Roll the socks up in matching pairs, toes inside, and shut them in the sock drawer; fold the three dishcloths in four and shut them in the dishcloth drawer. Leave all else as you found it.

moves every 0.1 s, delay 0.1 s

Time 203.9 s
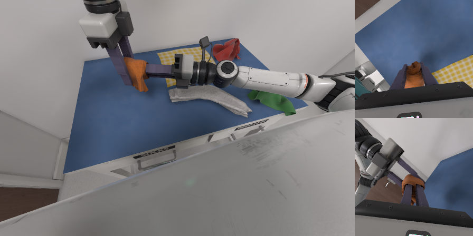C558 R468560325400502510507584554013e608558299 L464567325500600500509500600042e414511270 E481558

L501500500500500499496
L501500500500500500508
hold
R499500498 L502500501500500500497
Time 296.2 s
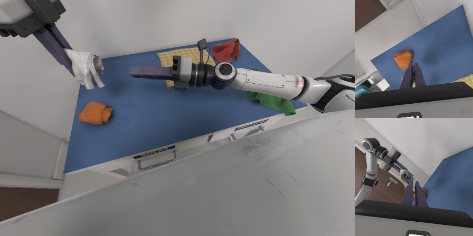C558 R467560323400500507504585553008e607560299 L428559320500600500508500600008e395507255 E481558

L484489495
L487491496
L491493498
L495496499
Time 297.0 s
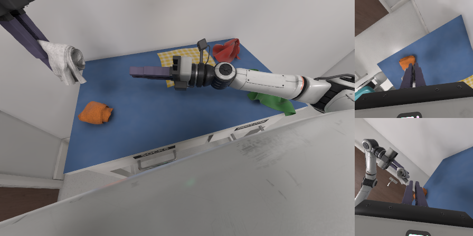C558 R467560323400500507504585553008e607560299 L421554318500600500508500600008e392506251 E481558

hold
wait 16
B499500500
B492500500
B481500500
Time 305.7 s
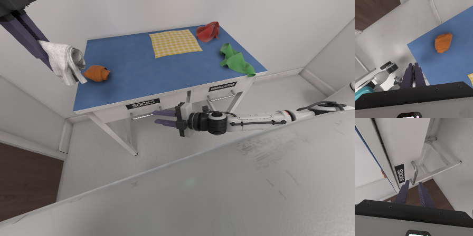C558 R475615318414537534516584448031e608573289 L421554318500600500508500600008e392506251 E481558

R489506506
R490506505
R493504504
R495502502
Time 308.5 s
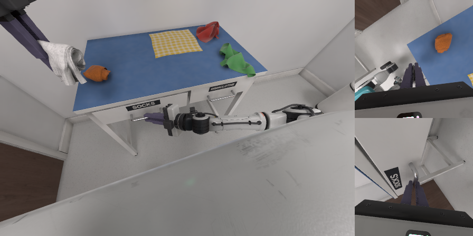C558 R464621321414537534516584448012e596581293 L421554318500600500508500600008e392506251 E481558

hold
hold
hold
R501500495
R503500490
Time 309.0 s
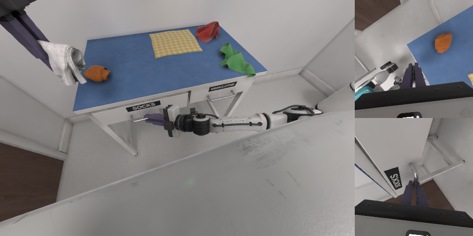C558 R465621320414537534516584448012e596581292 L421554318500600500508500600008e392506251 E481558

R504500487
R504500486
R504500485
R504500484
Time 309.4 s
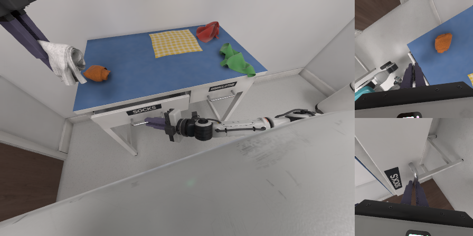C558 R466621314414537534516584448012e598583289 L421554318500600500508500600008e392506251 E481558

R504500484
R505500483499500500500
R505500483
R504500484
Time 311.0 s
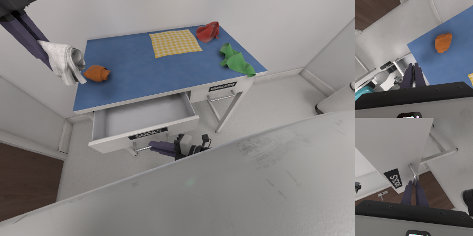C558 R475621286410534529516584448012e609587272 L421554318500600500508500600008e392506251 E481558

R503500486498496502500
R503500488499496503500
R502500489
R502500492499497502500
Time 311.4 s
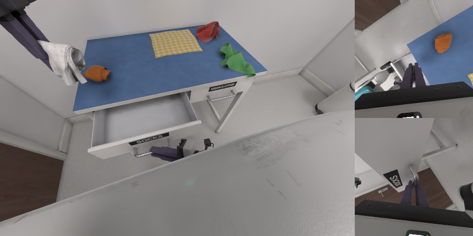C558 R476621280409533525516584448012e611586268 L421554318500600500508500600008e392506251 E481558

R501500495
hold
hold
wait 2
L507504499503498500500
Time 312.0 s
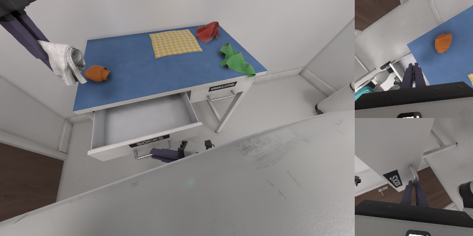C558 R477621279409532524516584448012e612586267 L421554318500600500508500600008e392506251 E481558

L514508499506495501500
L518510498508494501500
L521511498510493501500
L524512498511492501500
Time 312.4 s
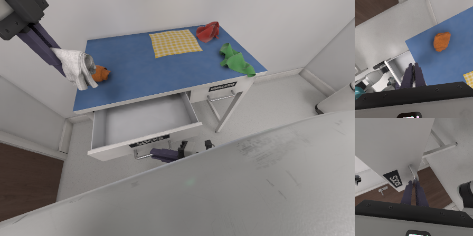C558 R477621279408532524516584448012e612586267 L427558317498600510501490600008e390506249 E481558

L526513497512492500500
L527514497512491500500
L527515497512491501500e502497501
L528516498512491501500e506495505
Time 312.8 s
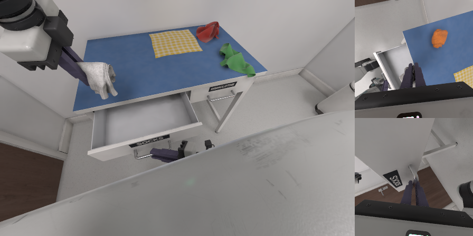C558 R477621279408532524516584448012e612586267 L437563316495597525489474596008e388507247 E481558

L527517498511492501500
L524518498509493500500
L522518499508494500500
L520519500506496500500
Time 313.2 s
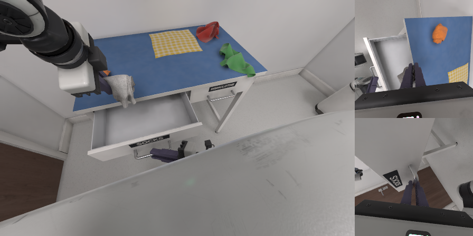C558 R477621279408532524516584448012e612586267 L450572315489590541478457588007e391506251 E481558

L517519501503498500500
L514521501501499500500
L512523501
L511525502
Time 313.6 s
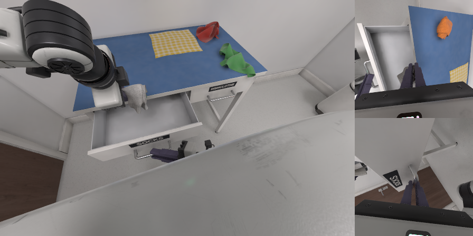C558 R477621279408532524516584448012e612586267 L457580316487588545475453585007e397509258 E481558

L510527503e510510512
L509528502
L508528501
L506527501
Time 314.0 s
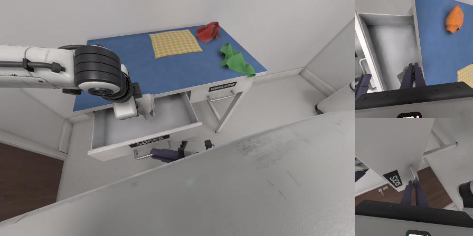C558 R477621279408532524516584448012e612586267 L462593317487589545475453585007e401514264 E481558

L505525501
L503524500
L502522500
L501521499
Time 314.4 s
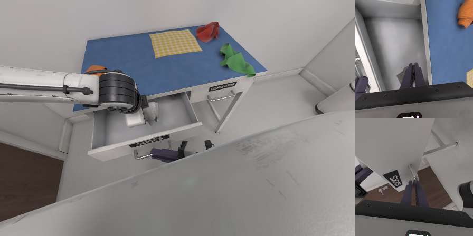C558 R477621279408532524516584448012e612586267 L464605317487589545475453585007e404521267 E481558

L501520499
L500518500e504508503
L501516499
L501513498
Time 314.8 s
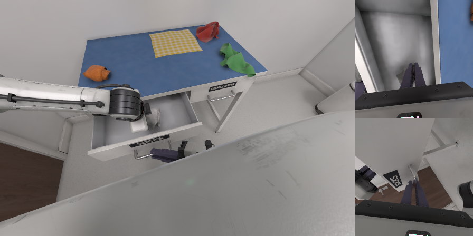C558 R477621279408532524516584448012e612586267 L464613317487588545475453585007e405526269 E481558

L501512496
L502510495
L502509493
L502507493
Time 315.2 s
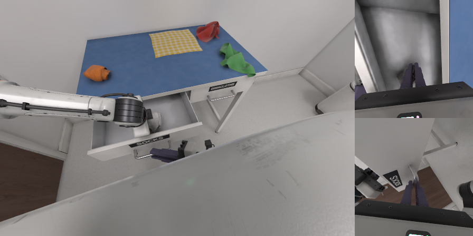C558 R477621279408532524516584448012e612586267 L465618315487588545475453585007e406529270 E481558

L502506493
L502505493
L502504492
L502503493
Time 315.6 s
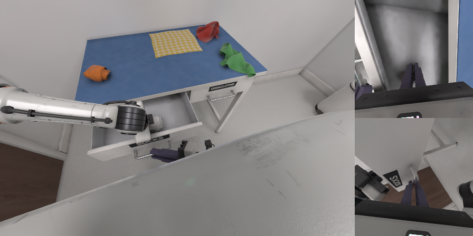C558 R477621279408532524516584448012e612586267 L465621312487588545475453585007e406531270 E481558

L501503495
hold
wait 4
L500500501
hold
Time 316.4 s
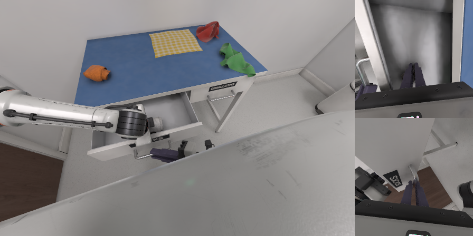C558 R477621279408532524516584448012e612586267 L466622310487588545475453585007e407532270 E481558

hold
hold
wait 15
L499496502
L499491504
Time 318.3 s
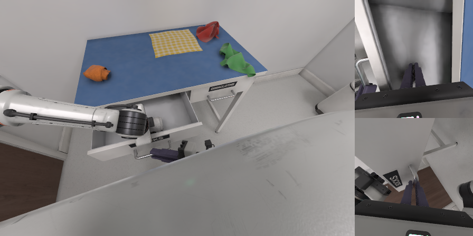C558 R477621279408532524516584448012e612586267 L466622310487589545475453585007e407532270 E481558

L498488505
L498487506
L498488507
L498491508
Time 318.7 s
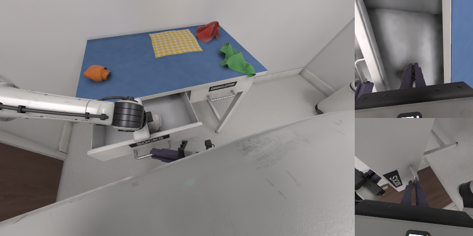C558 R477621279408532524516584448012e612586267 L465616312487589545475453585007e406529269 E481558

L497493512
L496495514e499494499
L495496516e501494500
L495497517
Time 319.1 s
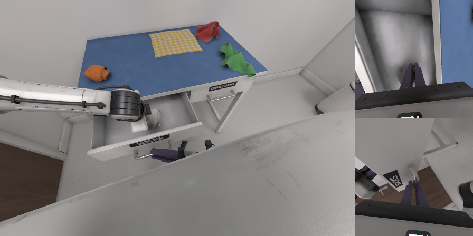C558 R477620279408532524516584448012e612586267 L463613318487589545475453585007e405527269 E481558

L496497516
L496498512
L498499507501500500500
hold
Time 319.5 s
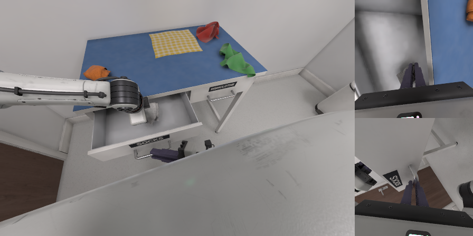C558 R477621279408532524516584448012e612586267 L462613324487589545475453585007e405526269 E481558

hold
hold
hold
hold
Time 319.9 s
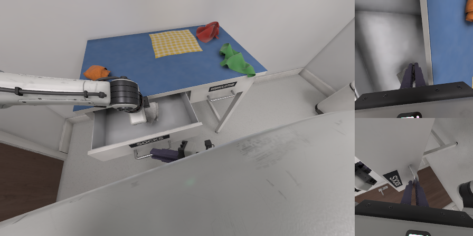C558 R477621279408532524516584448012e612586267 L462613324487588545475453585007e405526269 E481558

hold
hold
hold
hold
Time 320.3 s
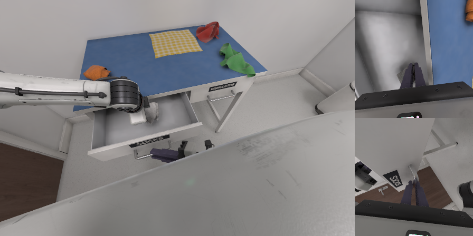C558 R477621279408532524516584448012e612586267 L462613324487588545475453585007e405526269 E481558

hold
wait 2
L497498497501496501500
L494496494502491503500
L494494493503489504500
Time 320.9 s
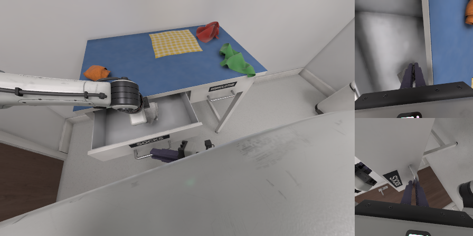C558 R477621279408532524516584448012e612586267 L461612323484588545472452583007e405526269 E481558

L492493492503488505500
L491492491503486505500
L491492490503485506500
L490492489504485506500
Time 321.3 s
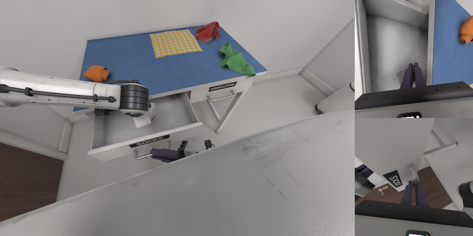C558 R477621279408532524516584448012e612586267 L458609320471584545462447575007e410526272 E481558

L489492489504484506500e516497507
L489493489503484506500
L489495490503484506500
L488496492503484506500
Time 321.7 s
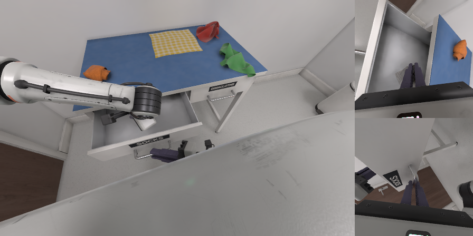C558 R476621279408532524516584448012e612586267 L452605314451578539449438560007e416524275 E481558

L489498493503485506500e518496506
L489499494503486506500e518490505
L489500494504486506500e519492505
L488501494504485505500e518493504
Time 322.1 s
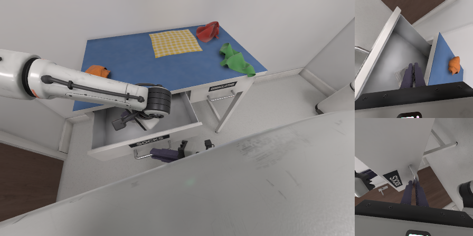C558 R476621279408532524516584448012e612586267 L447605311436571530443430544007e424523277 E481558

L488502495503485505500e517493503
L487503495503485506500e517497503
L487502495504485506500e513503503
L487502495504485505500e509509503
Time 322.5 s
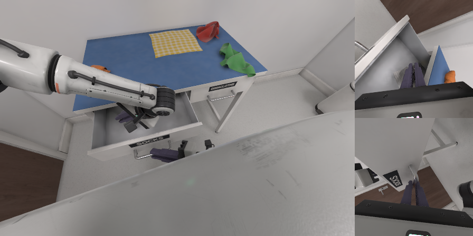C558 R476621279408532524516584448012e612586267 L441605309425563517442423526007e432521279 E481558

L487503495503485505500e508511503
L488503495503485505500
L488503494503486505500
L489503495503487505500
